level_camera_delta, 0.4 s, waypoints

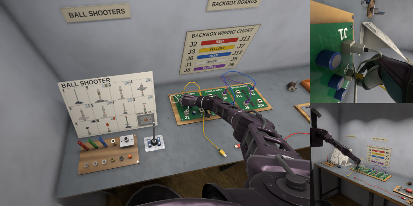R 162 651 505, -21 57 80, -98 -8 -20, 4, tips 11 27 104, 14 50 105, 6 38 53, -9 36 47, -18 35 43. Base. Camera 1525, 0 81 59, 100 0 0

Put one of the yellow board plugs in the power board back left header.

R502507499501502500496t505522492i504477489m500500500r500500500l500500500 B500500500
